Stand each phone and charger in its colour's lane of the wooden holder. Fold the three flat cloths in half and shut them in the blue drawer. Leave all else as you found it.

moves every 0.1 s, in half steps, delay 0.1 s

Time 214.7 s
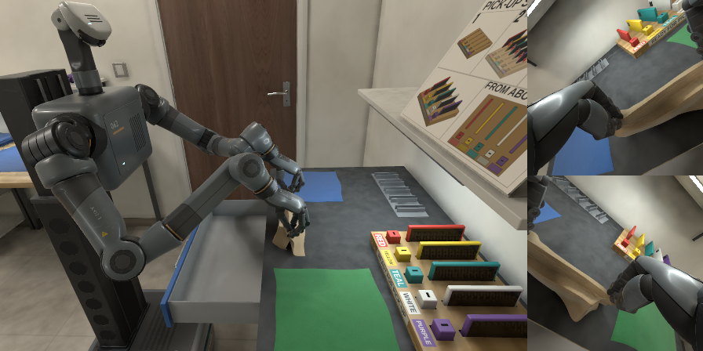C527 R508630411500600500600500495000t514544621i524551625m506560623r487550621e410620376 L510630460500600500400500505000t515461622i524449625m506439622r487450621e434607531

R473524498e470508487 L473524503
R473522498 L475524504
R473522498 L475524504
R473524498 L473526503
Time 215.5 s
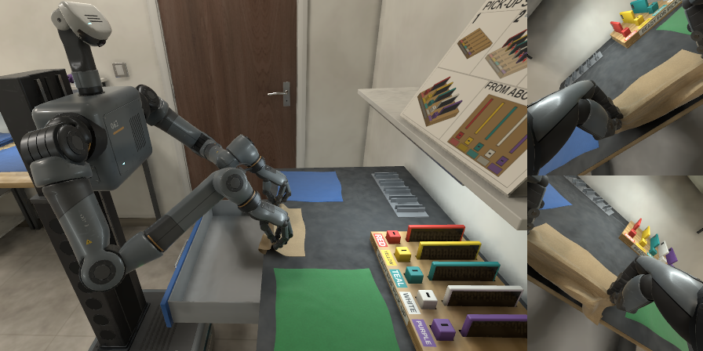C527 R496639411500600500600500495000t514544621i524551625m506560623r487550621e398624374 L498640460500600500400500505000t515461622i524449625m506439622r487449621e426612536

R469516498 L470516504
R469512498 L470512504
R473508498 L472508505
R478504499 L476506505
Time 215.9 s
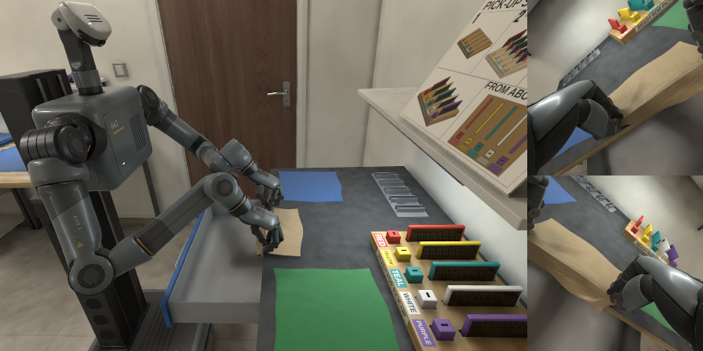C527 R490642412500600500600500495000t514544621i524551625m506560623r487550621e391626373 L492642461500600500400500505000t515461622i524449625m506439622r487449621e422614538

R483502497 L485504503
R489502496 L487504502
R493502496
hold
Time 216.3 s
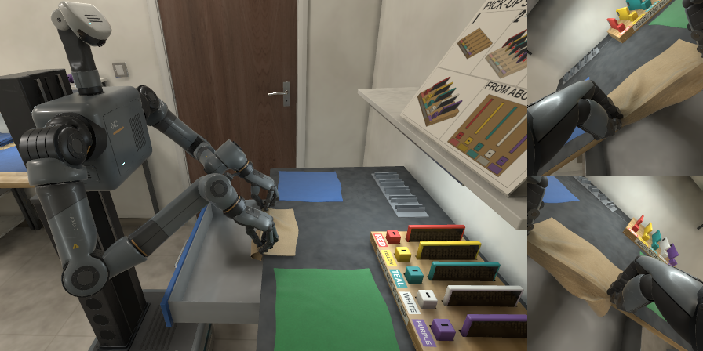C527 R487642412500600500600500495000t514544621i524551625m506560623r487550621e389626372 L489643461500600500400500505000t515461622i524449625m506439622r487449621e421615539

R499500497498500499500
hold
hold
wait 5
R495502497 L496502502
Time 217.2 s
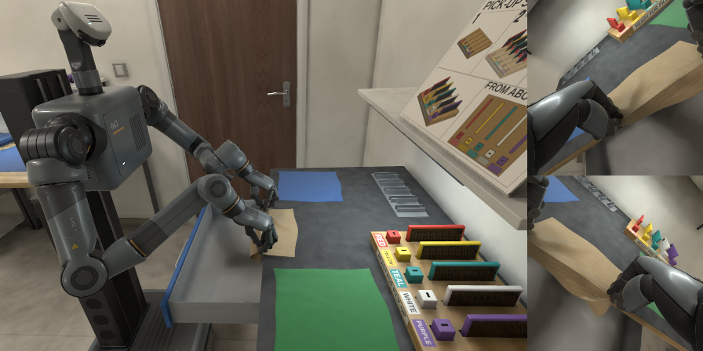C527 R487642412500600500600500495000t514544621i524551625m506560623r487550621e389626372 L489643461500600500400500505000t515461622i524449625m506439622r487449621e421615539

R490504497 L489506503
R483508497 L482512503
R478512499 L479514504
R476514498 L477516503
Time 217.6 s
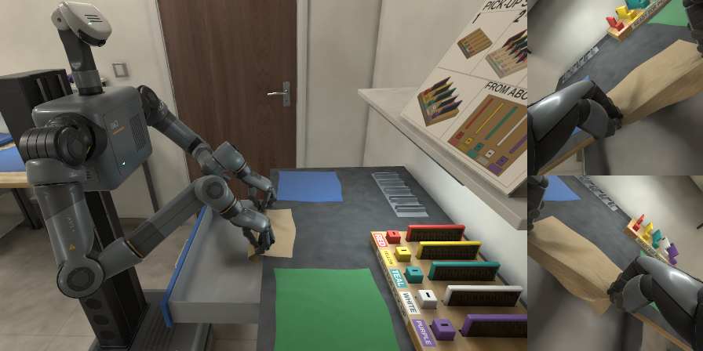C527 R484644412500600500600500495000t514544621i524551625m506560623r487550621e385626372 L486645461500600500400500505000t515461622i524449625m506439622r487449621e419616540

R476514498 L477516503
R478516499 L476516505
R478516499 L476518505
R478516499 L479518504501500498500
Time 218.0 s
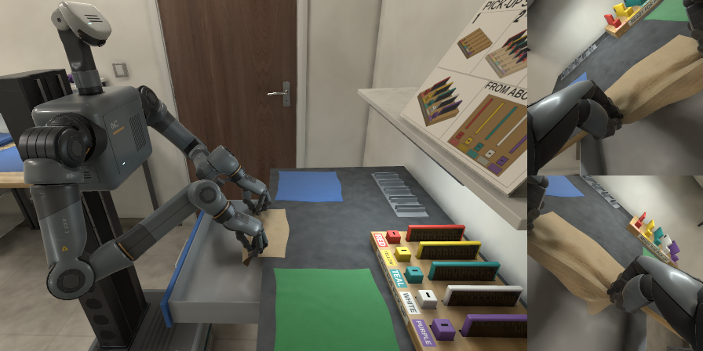C527 R479647412500600500600500495000t514544621i524551625m506560623r487550621e380627372 L481648461500600500400500505000t515461622i524449625m506439622r487449621e415617541

R479518497 L479518504
R479518497 L480518502e488500509
R479518497 L480520502e489500507
R480520498 L481522505e486502508
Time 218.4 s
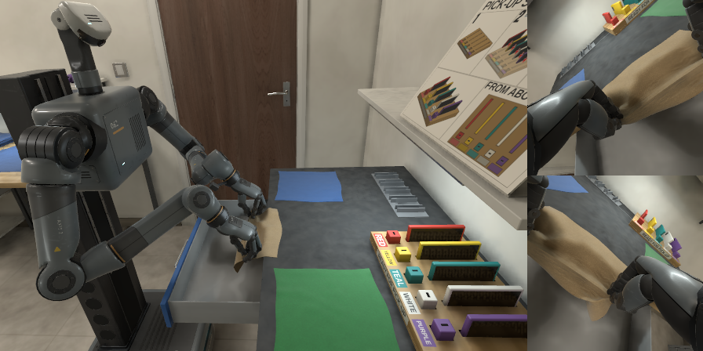C527 R475651412500600500600500495000t514544621i524551625m506560623r487550621e374626371 L477652461501600500400501505000t515461622i524449625m506439622r487449621e412618543

R480522498 L479522504
R481520496 L482522503
R480520498 L482522503
R480520498 L481522505
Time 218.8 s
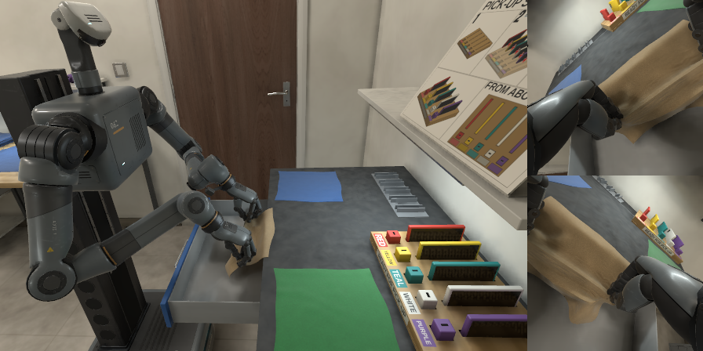C527 R471655413500600500600500495000t514544621i524551625m506560623r487550621e369626371 L473656462500600500400500505000t515460622i524449625m506439622r487450621e409619544

R481522496 L481522505
R481520496 L482522503
R481522496 L482522503
R481522496 L482522503
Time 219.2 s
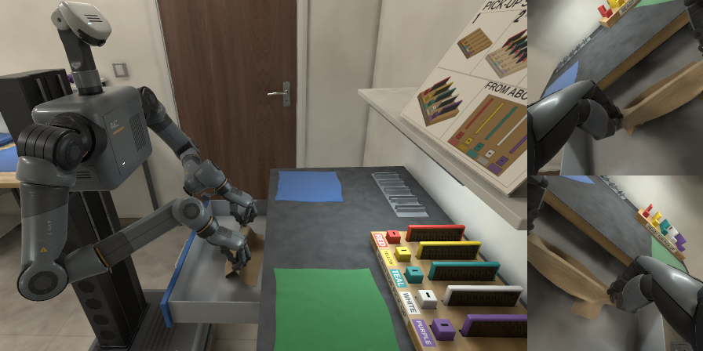C527 R467659413500600500600500495000t514544621i524551625m506560623r487550621e364625371 L469660462501600500400501505000t515460622i524449625m506439622r487450621e405619545

R481522496 L482524503
R483520497 L484524504
R481522496 L484522504
R480522498e482492492 L481522505
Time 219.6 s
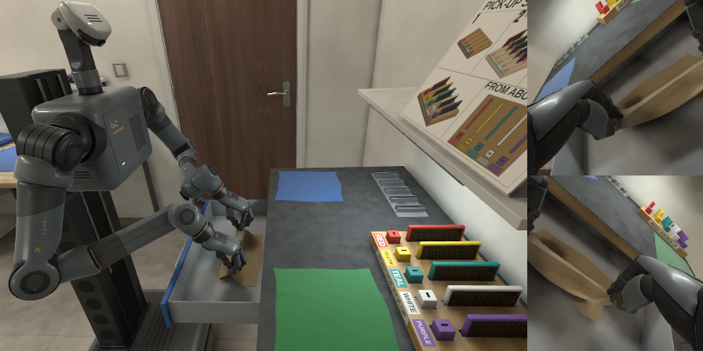C527 R463664413500600500600500495000t514544621i524551625m506560623r487550621e360624371 L465665462501600500400501505000t515460622i524449625m506439622r487450621e402620545

R480520498 L479522504
R479518497 L479520504e492498507
R479518497 L479520504
R479516497 L478518506
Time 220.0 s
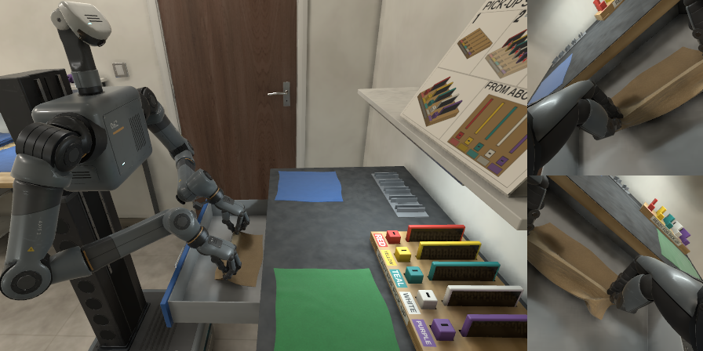C527 R458668413500600500600500495000t514544621i524551625m506560623r487550621e356623370 L461669462501600500400501505000t515460622i524449625m506439622r487450621e400620546

R477514496 L476516505
R474512497 L476512505
R474510497 L475510504
R474508497 L475510504
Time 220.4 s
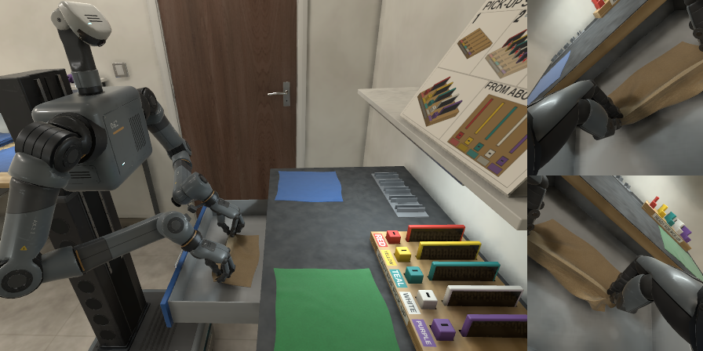C527 R453670413500600500600500495000t514544621i524551625m506560623r487550621e351621370 L456671462500600500400500505000t515460622i524449625m506439622r487450621e396621547

R477508496 L478508506
R483506497 L484506504
R488504497 L486506504
R493502496
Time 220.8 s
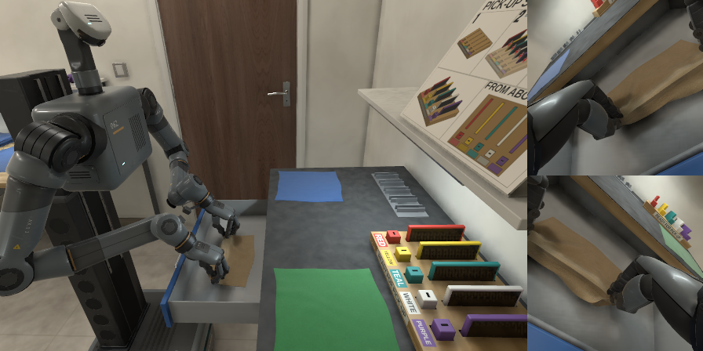C527 R450672414500600500600500495000t514544621i524551625m506560623r487550621e347620370 L452672463501600500400501505000t515460622i524449625m506439622r487450621e394621548

hold
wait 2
R500504496 L500504504
R500506496 L498506503
R500506496 L498508503
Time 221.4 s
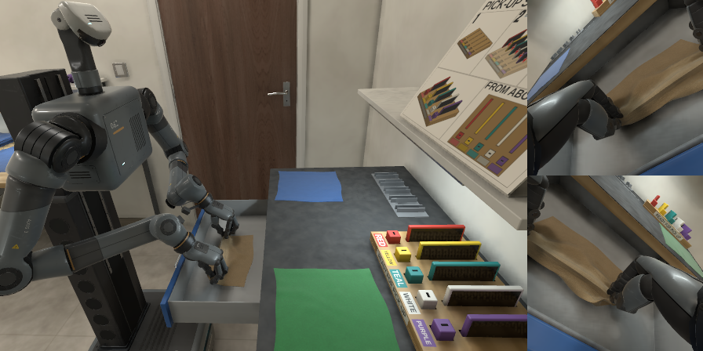C527 R449672414500600500600500495000t514544621i524551625m506560623r487550621e347619370 L452673463501600500400501505000t515460622i524449625m506439622r487450621e393621548

R498508496 L499510502
R498508496 L499510502
R499508497 L498510503
R500510496 L498510503
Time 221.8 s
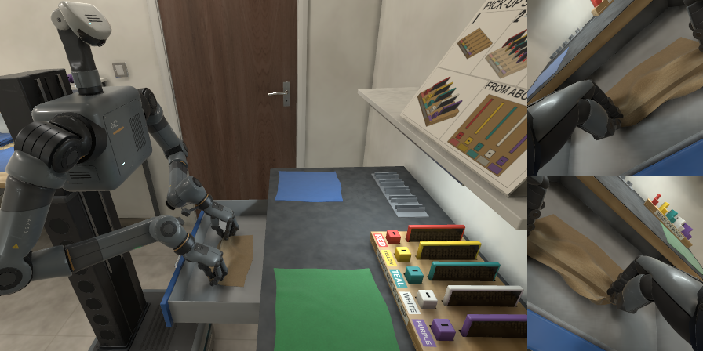C527 R449673414500600500600500495000t514544621i524551625m506560623r487550621e346619371 L451674463501600500400501505000t515460622i524449625m506439622r487450621e393621548

R498510496 L498512503
R500500500 L500500500
R499498497 L501500503
hold
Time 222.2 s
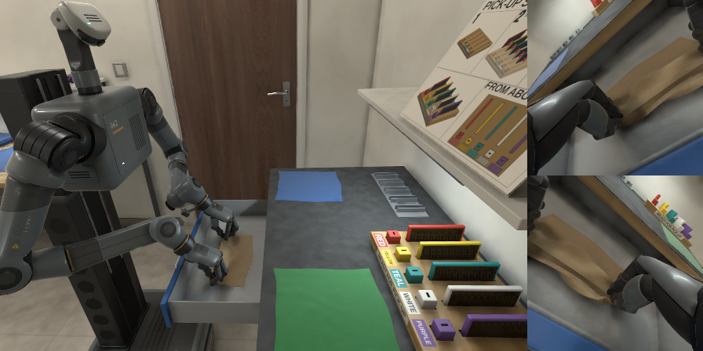C527 R449673414501600500600499495000t514544621i524551625m506560623r487550621e346619371 L451674462501600500400501505000t515460622i524449625m506439622r487450621e393621548

R500502496
hold
L499502502
Rt506524488i498479490m500496498 L501502503t505475488i498522490m500501500r500500501
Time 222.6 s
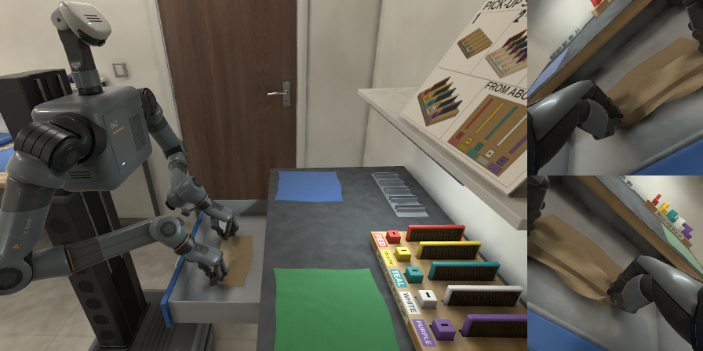C527 R449673414500600500600500495000t514544621i524551625m506560623r487550621e346619371 L452674463501600500400501505000t515460622i524449625m506439622r487449621e393621548

R499500495t505510496i500495498m500503500r499509501 L500500504t504489495i500506497m500495501r499491502
Rt503485502i501514500m500513501r498521502 Lt502512501i501486500m500487502r498480501
R500500496t503472503i503527501m500515502r498523501 L499500502t502525502i503473500m500483502r498476500
R500498496t504468502i502524499m500516501r499516499 Lt501528503i502474499
Rt501479501i502517499m500509501r499508498 L500498500t500519501i502478498r499491499
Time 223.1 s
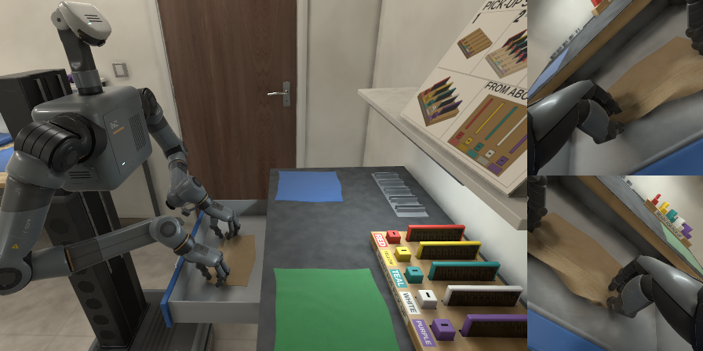C527 R449673413500600500600500495035t517522624i526573626m506574625r485572622e346619370 L451674463500600500400500505037t517479624i526427625m506423624r485427622e393621548

R500498500t500492500m500504500r499507499 Lt500506500i501487497r499495499
Rt499499500i500502499 L500496500i500497500
R501496503 Li500503501
R500496500r500501500 Lr500499500
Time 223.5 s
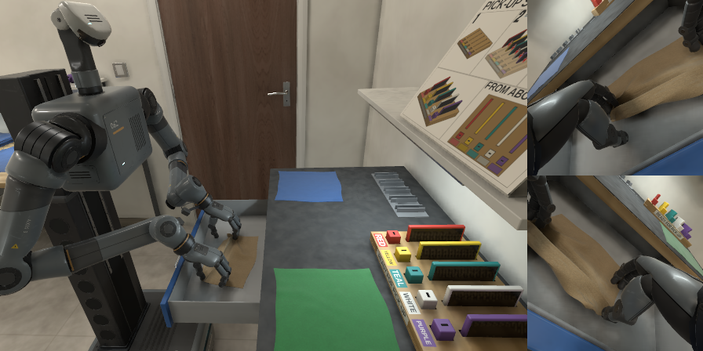C527 R449673413500600500600500495048t517514623i526579624m506578625r485578621e346619370 L451673463500600500400500505049t517485624i527417624m506421624r485422621e393621548

R500496500 L500498500
hold
R500498500 L500496500
R500498500
